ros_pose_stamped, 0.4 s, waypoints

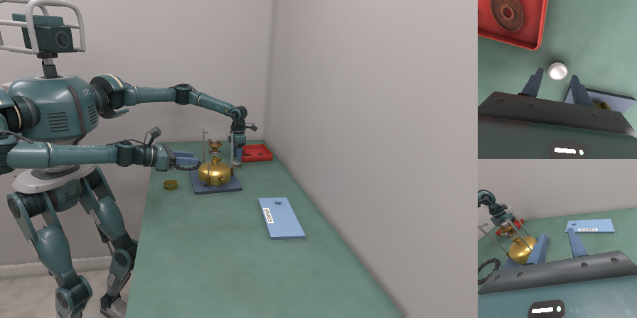R 561 97 203, 58 79 -21, 81 -59 0, 40. L 495 520 50, 0 0 -100, 70 -71 0, 53. Base. Camera 1136 -637 590, -44 81 -38, 87 49 4
right_pose: {position: {x: 0.5610, y: 0.0974, z: 0.2027}, orientation: {x: -0.693, y: -0.351, z: -0.562, w: 0.285}}
right_gripper: {position: 0.0398}
left_pose: {position: {x: 0.4945, y: 0.5197, z: 0.0497}, orientation: {x: -0.925, y: -0.380, z: 0.000, w: 0.001}}
left_gripper: {position: 0.0532}
base: {forward: 0.0000, left: 0.0000, turn_left: 0.000}

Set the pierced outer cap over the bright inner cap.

left_pose: {position: {x: 0.4949, y: 0.5193, z: 0.0231}, orientation: {x: -0.925, y: -0.380, z: 0.000, w: -0.001}}
base: {forward: 0.0001, left: -0.0002, turn_left: 0.000}
